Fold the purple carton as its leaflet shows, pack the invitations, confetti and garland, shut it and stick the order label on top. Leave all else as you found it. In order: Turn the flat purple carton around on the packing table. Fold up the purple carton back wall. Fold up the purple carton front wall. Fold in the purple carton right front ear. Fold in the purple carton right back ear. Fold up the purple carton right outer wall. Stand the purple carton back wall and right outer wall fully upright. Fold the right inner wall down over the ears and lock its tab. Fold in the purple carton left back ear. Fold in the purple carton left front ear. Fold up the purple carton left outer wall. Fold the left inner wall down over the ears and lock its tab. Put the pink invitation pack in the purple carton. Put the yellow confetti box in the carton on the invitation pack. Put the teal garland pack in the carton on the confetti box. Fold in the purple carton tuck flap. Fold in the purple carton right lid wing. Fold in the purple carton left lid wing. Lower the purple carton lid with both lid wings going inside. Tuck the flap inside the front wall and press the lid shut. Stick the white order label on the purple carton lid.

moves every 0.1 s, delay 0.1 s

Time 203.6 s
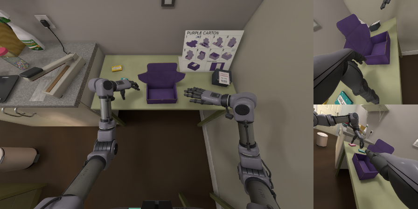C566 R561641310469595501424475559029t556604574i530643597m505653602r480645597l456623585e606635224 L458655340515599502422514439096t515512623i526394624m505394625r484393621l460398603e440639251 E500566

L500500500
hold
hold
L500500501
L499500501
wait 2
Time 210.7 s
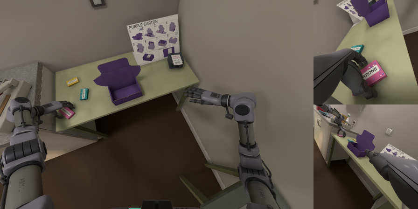C566 R561641310469595501424475559029t556604574i530643597m505653602r480645597l456623585e606635224 L339678315500600500444500417081t515501624i525406625m505405625r485405621l462407607e382606247 E500566

hold
L500500500
Lt500496500i500502500m500502500r500503500l500501501
Lt500493500i499505500m500505500r501506500l501504502
Li499505500m500505500l501503501
Lt500494500i499505500m500505500r501506500
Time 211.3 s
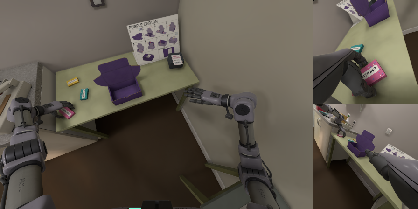C566 R561641310469595501424475559029t556604574i530643597m505653602r480645597l456623585e606635224 L339678314500600500444500417073t515496624i525409625m505408625r485410621l463409608e382606247 E500566

Lt500494500i499505500m500505500r501506500l501503501
Lt500494500i499505500m500505500r501505500l501504500
Lt500495500i500505500m500505500r500505500l501503500
Lt499495500i500505500m500505500r500505500l500502499
Lt499496500i500505500m500505500r500505500l500498498
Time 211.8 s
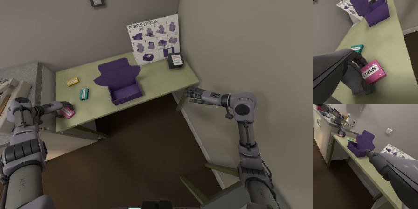C566 R561641310469595501424475559029t556604574i530643597m505653602r480645597l456623585e606635224 L339678314500600500444500417057t516488624i524417625m505416625r486418621l465419611e382606247 E500566

Lt500501500i500505500m500505500r500500501
Li500499500m500505500r500499500
Lt500496500i500501500m500499500r500501500l500502499
Lt500490500i500503500m500499500l501506500
Lt500485499i500506499m500501499l501507500
